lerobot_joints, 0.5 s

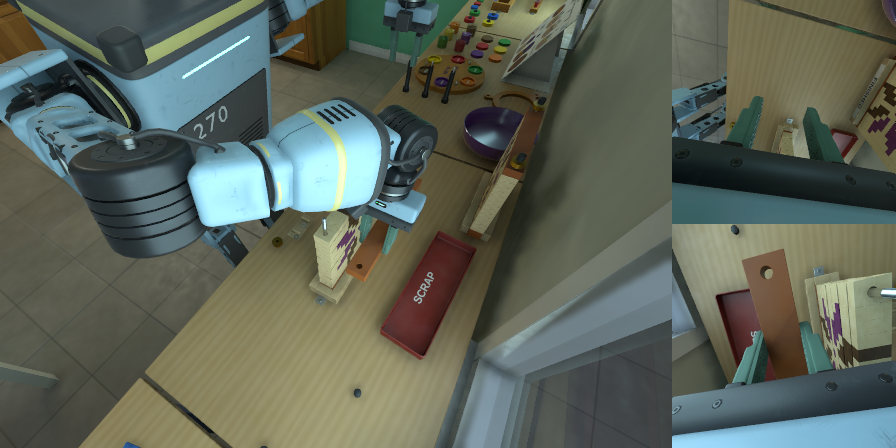R joints 116 14 -107 82 101 -89 -25, 499 -86 257, 0 -20 -98, -100 0 0, 35. L joints 123 81 -92 123 104 -104 -46, 330 391 344, 0 0 -100, 100 0 0, 46. Torso joints 501. Base. Camera 600 -377 733, -31 49 -81, 86 51 -2
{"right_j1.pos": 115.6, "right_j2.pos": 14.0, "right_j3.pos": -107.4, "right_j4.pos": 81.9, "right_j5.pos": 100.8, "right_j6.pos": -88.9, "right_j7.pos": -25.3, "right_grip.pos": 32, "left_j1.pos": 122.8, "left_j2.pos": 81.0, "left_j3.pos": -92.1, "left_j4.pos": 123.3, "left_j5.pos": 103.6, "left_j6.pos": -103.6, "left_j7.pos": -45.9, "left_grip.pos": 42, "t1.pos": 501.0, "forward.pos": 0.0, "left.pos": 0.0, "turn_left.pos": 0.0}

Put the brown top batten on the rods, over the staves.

{"right_j1.pos": 122.8, "right_j2.pos": 12.8, "right_j3.pos": -102.1, "right_j4.pos": 91.1, "right_j5.pos": 108.1, "right_j6.pos": -93.6, "right_j7.pos": -15.2, "right_grip.pos": 0, "left_j1.pos": 123.0, "left_j2.pos": 81.0, "left_j3.pos": -92.0, "left_j4.pos": 123.3, "left_j5.pos": 103.7, "left_j6.pos": -103.8, "left_j7.pos": -45.9, "left_grip.pos": 42, "t1.pos": 500.5, "forward.pos": 0.1, "left.pos": -0.1, "turn_left.pos": 0.0}
